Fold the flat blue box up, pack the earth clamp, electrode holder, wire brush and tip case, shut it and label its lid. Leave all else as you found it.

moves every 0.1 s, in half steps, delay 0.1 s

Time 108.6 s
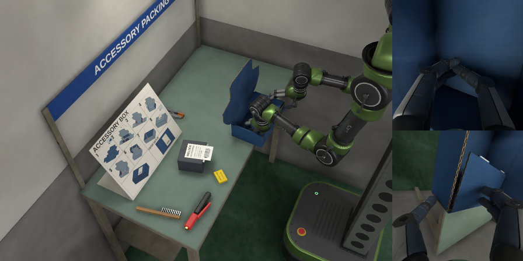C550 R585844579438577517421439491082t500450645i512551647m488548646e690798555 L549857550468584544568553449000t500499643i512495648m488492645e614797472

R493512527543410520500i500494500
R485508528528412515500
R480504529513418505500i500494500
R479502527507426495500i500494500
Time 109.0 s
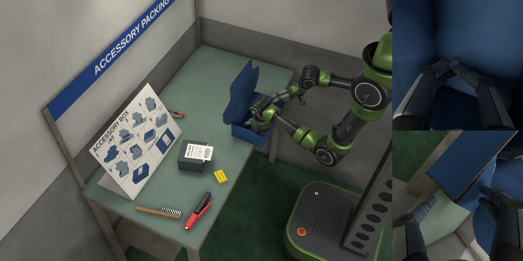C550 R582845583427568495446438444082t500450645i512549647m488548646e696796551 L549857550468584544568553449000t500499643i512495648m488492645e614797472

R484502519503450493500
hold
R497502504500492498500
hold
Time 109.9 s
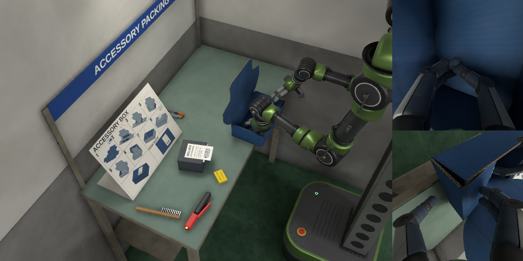C550 R581845585431570480458440432071t500460646i512547646m488548646e691797551 L549857550468584544568553449000t500499643i512495648m488492645e614797472

Rt500516501
Rt500519499
Rt500519498
Rt500513498
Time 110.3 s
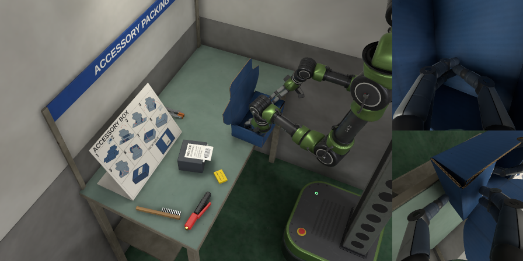C550 R581845585431570480458440432050t500481647i512547646m488548646e691797551 L549857550468584544568553449000t500499643i512495648m488492645e614797472

Rt500514497
Rt500518495
Rt500519493
Rt500519492
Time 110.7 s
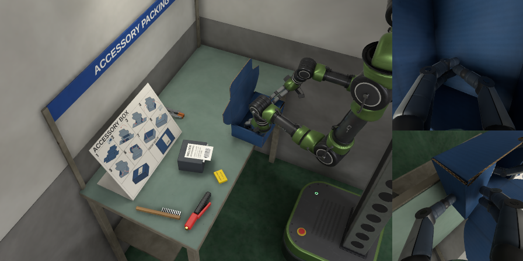C550 R581845585432570481458440432041t500490647i512549646m488548646e691797551 L549857550468584544568553449000t500499643i512495648m488492645e614797472

R496498497t500518490 L502520498499502496500
Rt500516490
hold
R489492494502492490500
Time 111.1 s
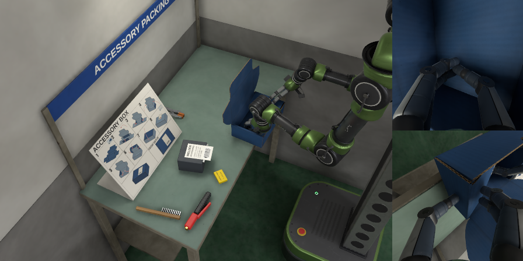C550 R581845586432571481457440432036t500495644i512549646m488548646e691797551 L549857550468584544568553449000t500499643i512495648m488492645e614797471

R481486494507478473500
R477484492509474463500
R478488490512482470500
R482496487515496476500
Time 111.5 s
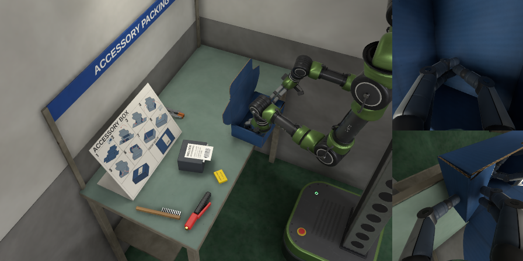C550 R580844586445581478456450425036t500495643i512548646m488548646e682798555 L549856550468584544568553449000t500499643i512495648m488492645e614797471

R484504487520504479500t500492504
R484508489526508478500t500488505
R485510493529508477500t500488505
R488518500529506475500
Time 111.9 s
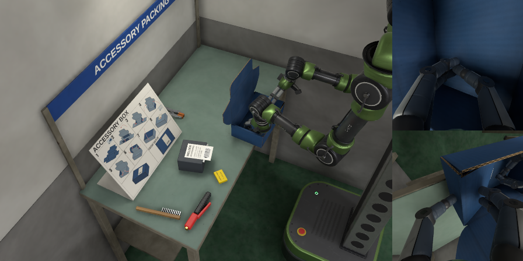C550 R579844584456589489449466421044t500486647i512546646m488548646e677798557 L549857550468584544568553449000t500499643i512495648m488492645e614797472

R490520508529502477500t500502501
R490526512526500480500t500508498
R490532512521496484500t500509497
R490536512516496489500t500506497
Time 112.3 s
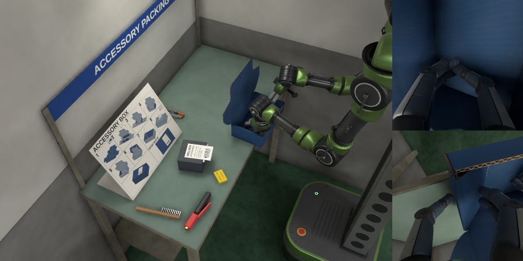C550 R578848586467594505445485418043t500487648i512546646m488548646e671798557 L549857550468584544568553449000t500499643i512495648m488492645e614797472

R492538513509494494500
R492530511
hold
R497508504
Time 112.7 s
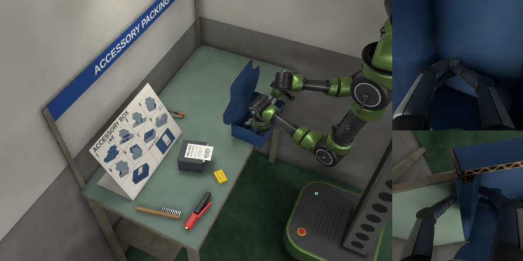C550 R576853588471595509447491416039t500491646i512546646m488548646e669798558 L549857550468584544568553449000t500499643i512495648m488492645e614797472

hold
R500502502
hold
Rt500506497i500498500m500491500
Ri500484501m500483501
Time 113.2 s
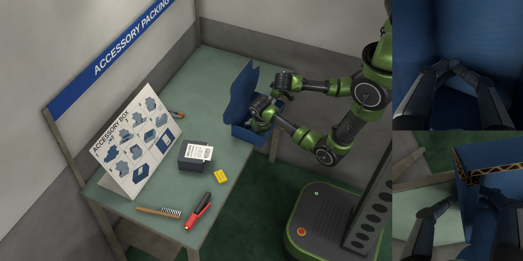C550 R576854588471595509447491416038t500492645i512546646m488547646e669798558 L549857550468584544568553449000t500499643i512495648m488492645e614797472

Rm500485501
Rt500505497m500486501
Rt500506496i500490499m500486500
Rt500508495m500485500
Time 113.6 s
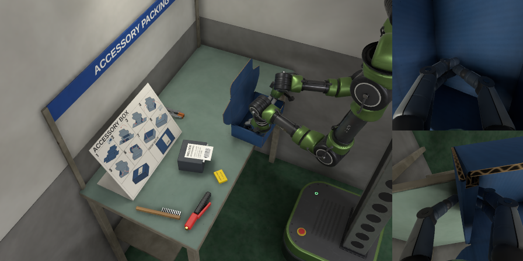C550 R576854588470595509447492416025t500494644i512537648m488536648e669798558 L549857550468584544568553449000t500499643i512495648m488492645e614797472

Rt500511494
Rt500513494
Rt500515493
hold
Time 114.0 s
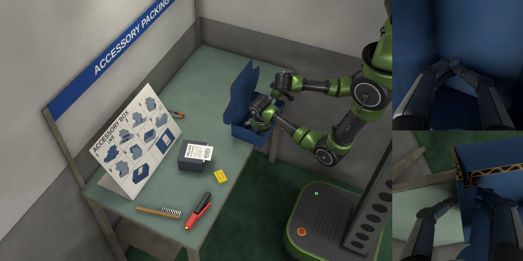C550 R576854588470595509447491415023t500496643i512536647m488535649e669798558 L549857550468584544568553449000t500499643i512495648m488492645e614797472

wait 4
R500502502
hold
hold
R503502505t500500501i500495499m500490497
R504500509500500498500t500510495i500486497m500480494
R508500512t500520488i500477494m500472491
R508500514t500523484i500474493m500469490
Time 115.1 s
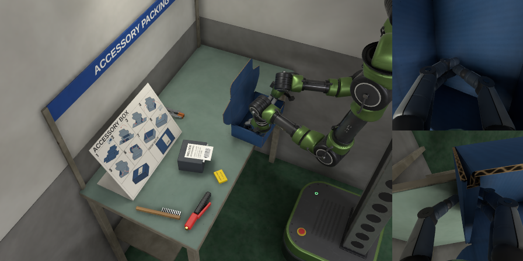C550 R576854588470595509448491415022t500496644i512536647m488535648e669798558 L549857550468584544568553449000t500499643i512495648m488492645e614797472

R508498514t500521486
Rt500519487m500474492
Rt500517490i500487497m500479494
Rt500516490
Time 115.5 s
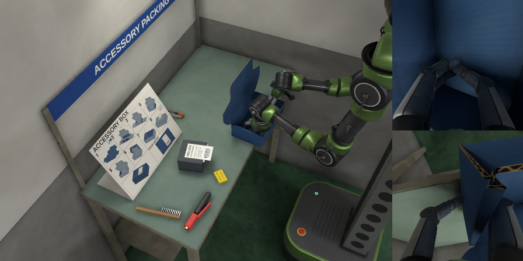C550 R577854590471595509448492415004t500504640i512524645m488525646e669798558 L549857550468584544568553449000t500499643i512495648m488492645e614797471

Ri500486496
Rt500517489i500485496m500477493
R502496502i500484495
hold
hold
hold
R501494504
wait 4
R502494502
hold
hold
R501494504
hold
R503492505
R503492505500498500500
